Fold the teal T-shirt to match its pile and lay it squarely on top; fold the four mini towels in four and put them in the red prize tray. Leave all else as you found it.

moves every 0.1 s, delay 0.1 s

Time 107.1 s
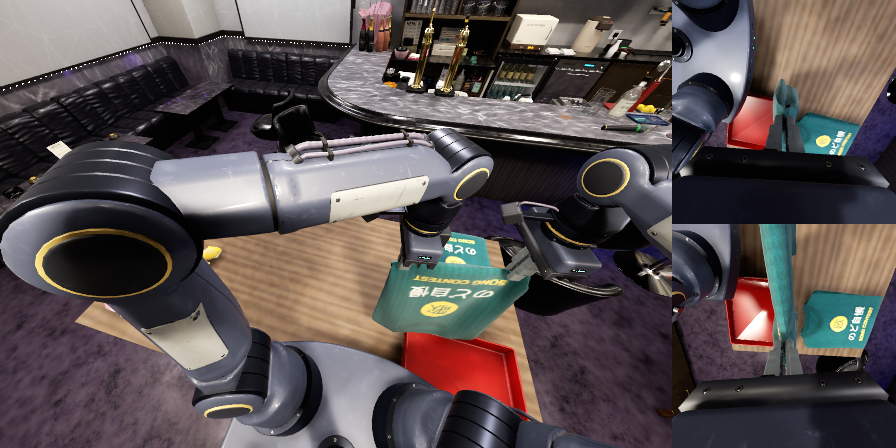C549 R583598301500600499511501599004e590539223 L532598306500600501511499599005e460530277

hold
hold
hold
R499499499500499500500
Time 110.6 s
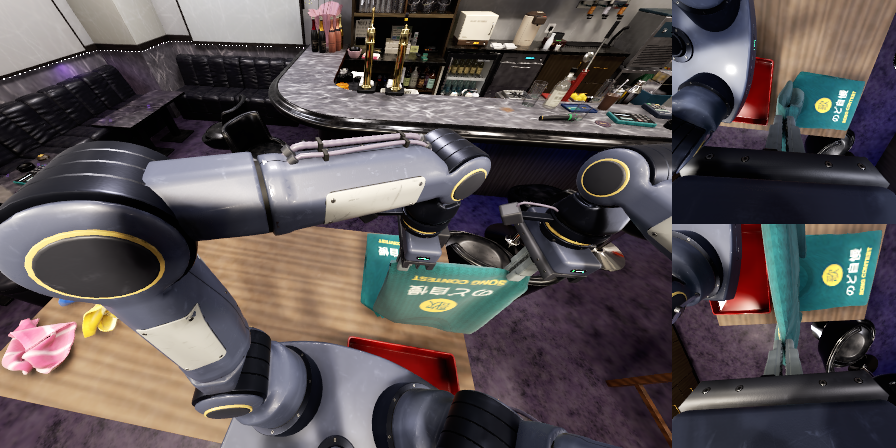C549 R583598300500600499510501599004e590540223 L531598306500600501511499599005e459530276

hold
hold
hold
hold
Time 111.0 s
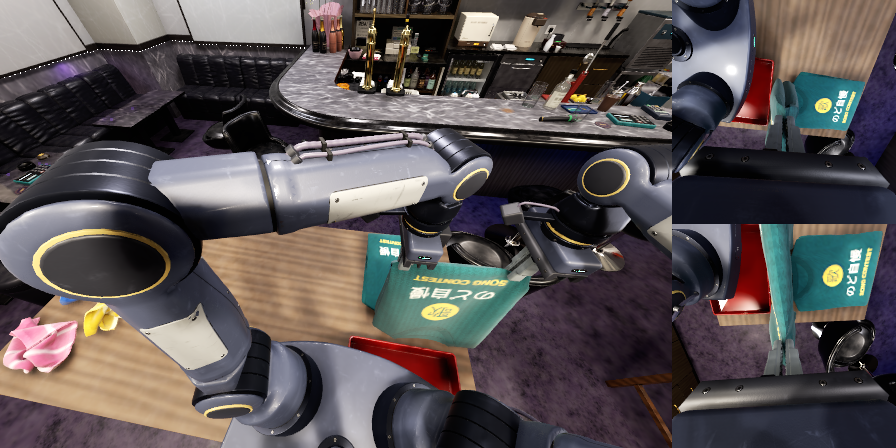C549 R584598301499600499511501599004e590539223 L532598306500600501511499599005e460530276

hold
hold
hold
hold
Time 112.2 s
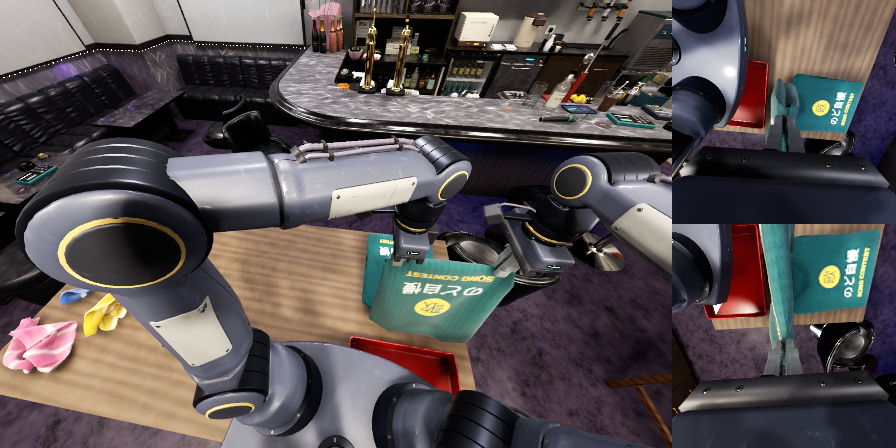C549 R582603306500600500512500599004e585536228 L531604312500600500513500599005e461531279

R501512511 L500512511
R501511512 L500512512
R501511512 L500512512
R501511513 L501511513
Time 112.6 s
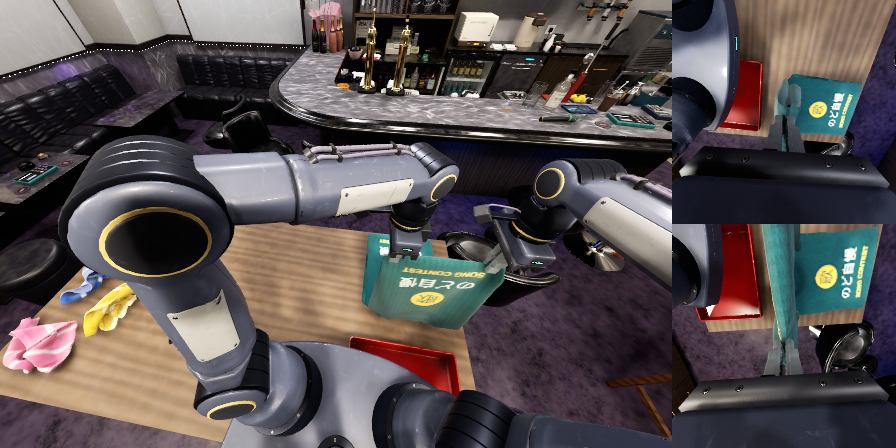C549 R582609311500600500512500599004e579533235 L531609317500600500512500599005e464531281

R501511513 L501511513
R501511513 L501511513
R501510513 L501511513
R501510513 L501510513
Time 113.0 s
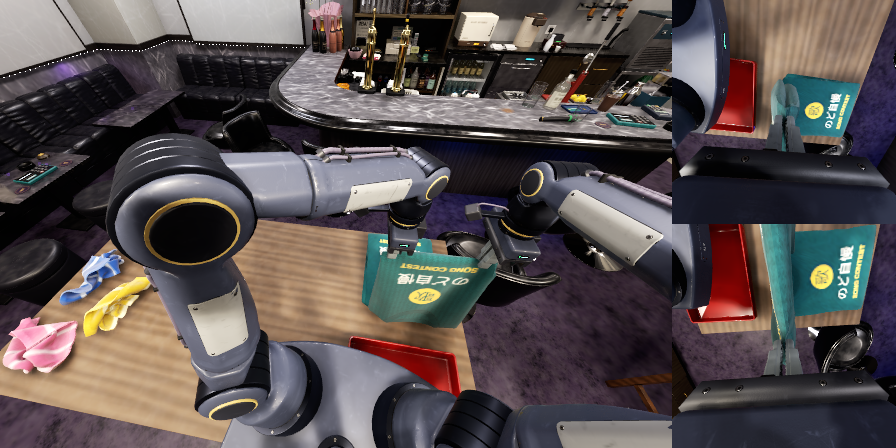C549 R583614316500600500512500599004e573532242 L532614323500600500512500599005e468533284

R500510513 L501510513
R501510514 L501510513
R501510514 L501510514
R501510514 L501510514
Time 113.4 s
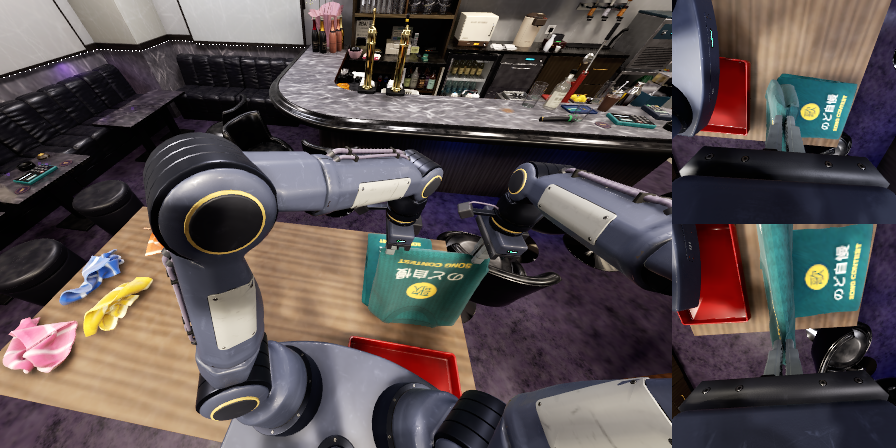C549 R584618322500600500512500599004e569531251 L533618329500600500512500599005e471534287

R501510513 L500510513
R501510513 L501510513
R500510513 L501510514
R500510513e491505521 L501511513
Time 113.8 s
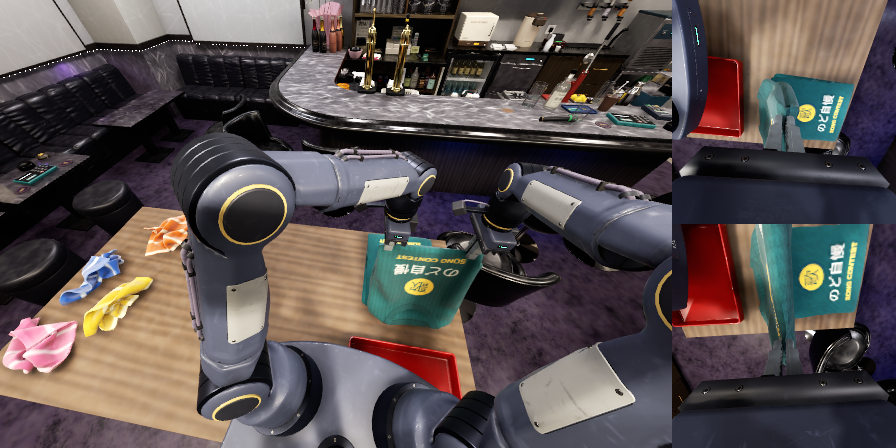C549 R585623328500600500512500599004e566533259 L533623335500600500512500599005e475536290

R501511513 L500511513
R501510514 L501510513
R501510514 L501510514
R501510513 L501510513
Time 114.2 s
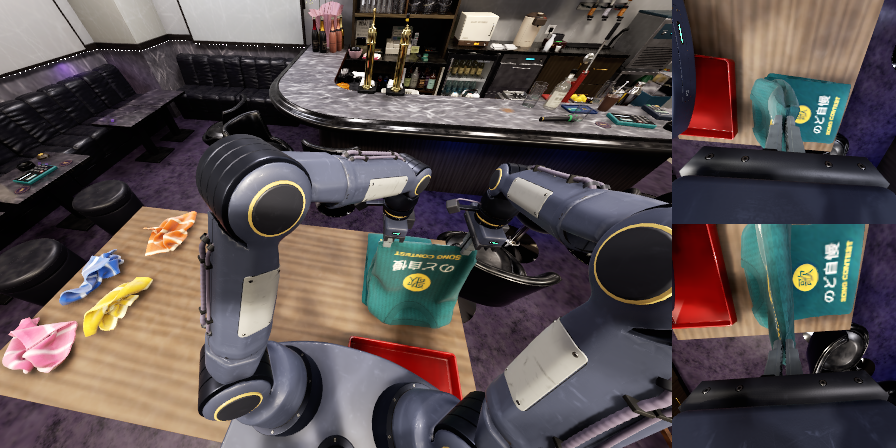C549 R585628334500600500512500599004e563535267 L534627340500600500512500599005e478538294

R501508510 L501508510
R500506507 L500506507
R500502503 L500503504
L499500501
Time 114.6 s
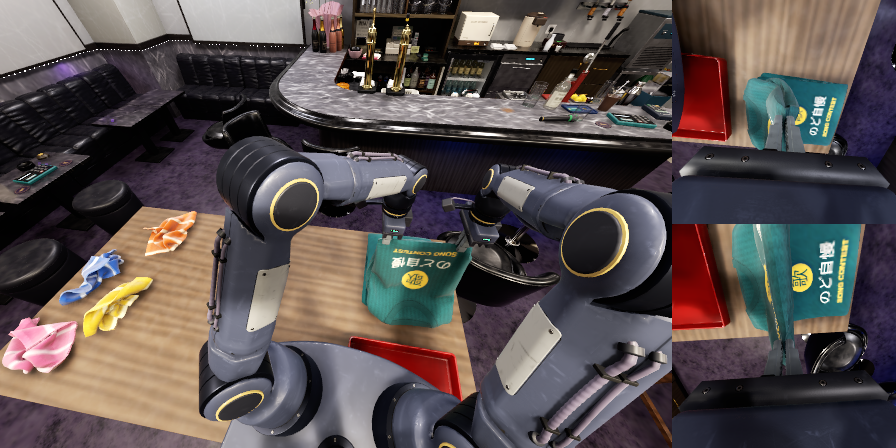C549 R586631339500600500512500599004e562537273 L535631345500600500512500599005e481541297

R499499499
hold
hold
hold
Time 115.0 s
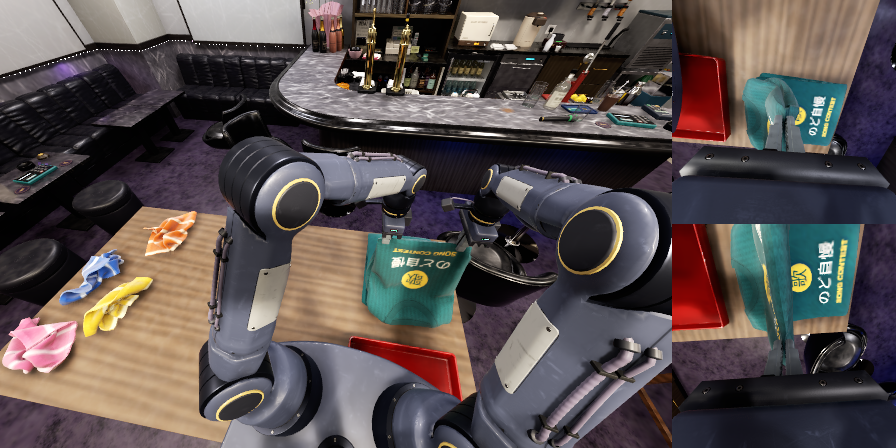C549 R586632339500600500512500599004e562537273 L535632346500600500512500599005e481541298

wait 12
R500501502 L500501502
R500504506 L500504506
R501507510 L501507510
R501509513 L501509513
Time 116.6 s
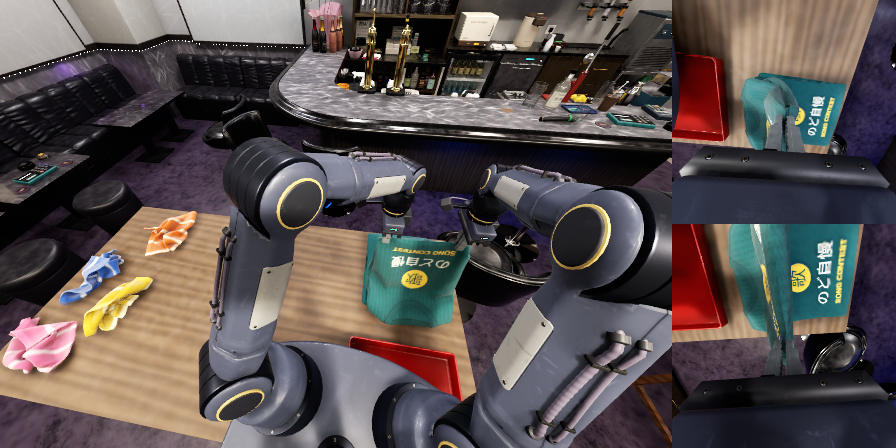C549 R586633341500600500512500599004e562538275 L535633347500600500513500599005e482541299

R502510514 L502510514
R501510514 L501510514
R502510514 L501510513
R501510514501500500500 L501510513
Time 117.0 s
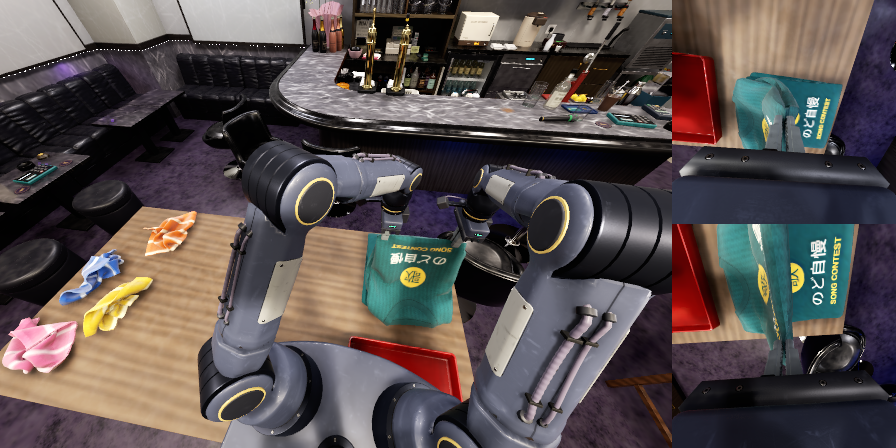C549 R587637347500600500512500599004e562541281 L536637353500600500512500599005e485545303

R501511513 L501511513
R501511513 L501512513
R501511513 L502511513500500499500
R501511513 L501511513
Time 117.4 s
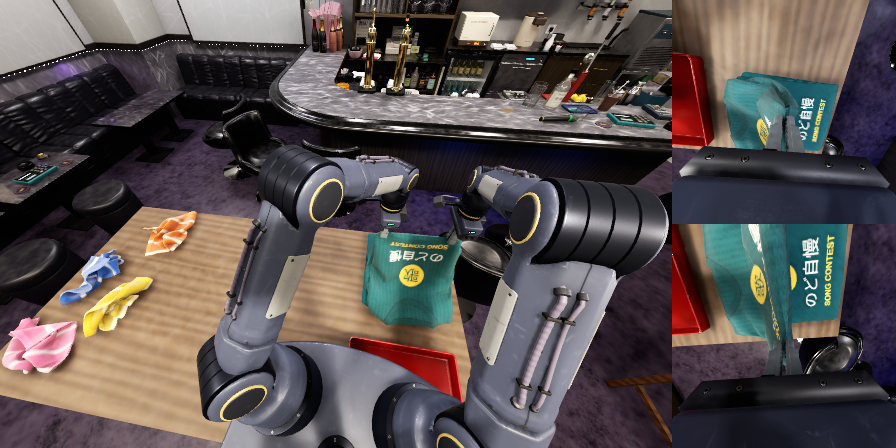C549 R588642353500600500513500599004e562545287 L537642359500600500512500599005e487549307

R501511513 L501511513
R501511513 L501512513500500500500
R501511512e498514517 L501512513
R501512512 L501512512
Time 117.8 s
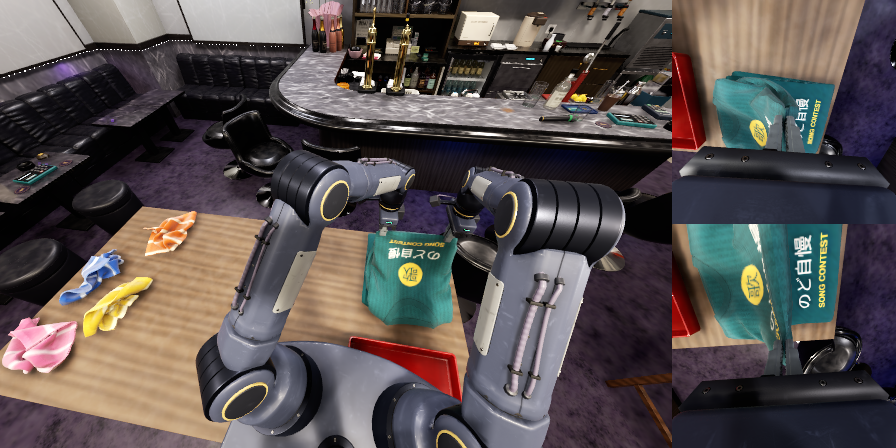C549 R588647358500600500513500599004e563550293 L538647365500600500513500599005e490553311

R501512512 L501512512500500500500
R501512513 L501512512
R501513512 L501513512
R501513512 L501513512
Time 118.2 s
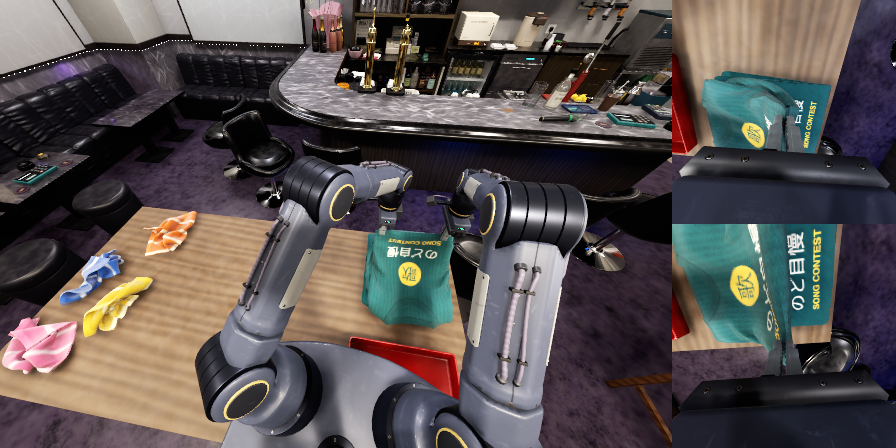C549 R589652364500600500512500599004e562555299 L538652370500600500513500599005e492558316

R501513511 L501513511
R501513511 L500513511
R501513511 L500513511
R501513511 L501513511
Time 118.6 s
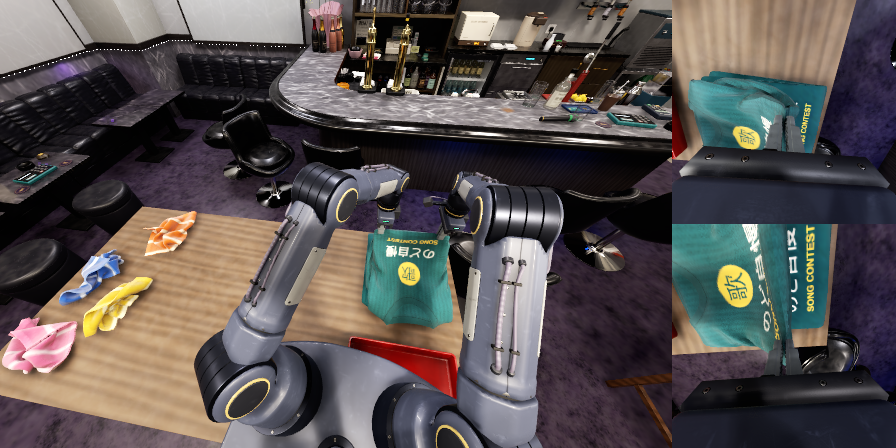C549 R590658368500600500513500599004e563561304 L539658375500600500513500599005e494564319

R501513511 L501514511
R501513511 L501514511
R500514510 L501514510
R500513510 L500513510
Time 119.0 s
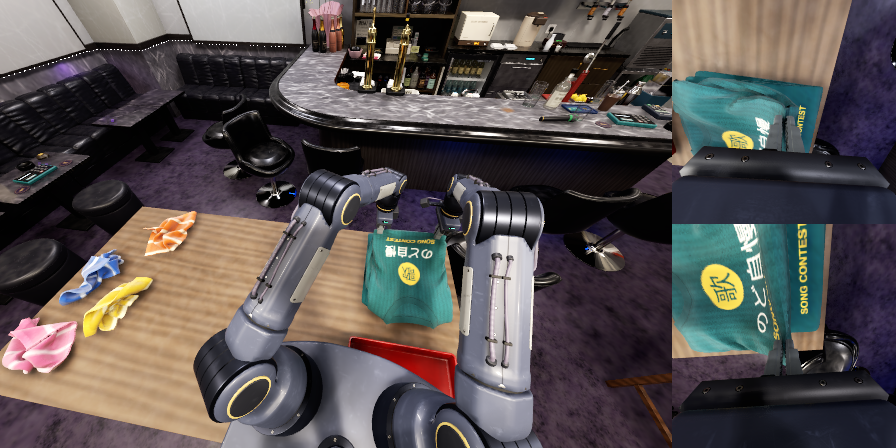C549 R590664373500600500513500599004e564567308 L540664380500600500513500599005e496570323

R501511508 L500511508
R500508506 L500508505
L500503502
hold
